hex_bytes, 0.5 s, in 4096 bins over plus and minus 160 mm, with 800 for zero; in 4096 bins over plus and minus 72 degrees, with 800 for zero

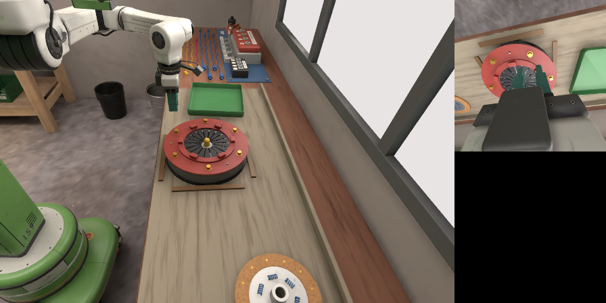R -154 483 745, 0 100 0, -10 0 99, 24. Base. Camera 696, 4 68 73, 100 -6 0

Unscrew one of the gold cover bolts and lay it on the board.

7FC7FFB0F800800800BDA800800800
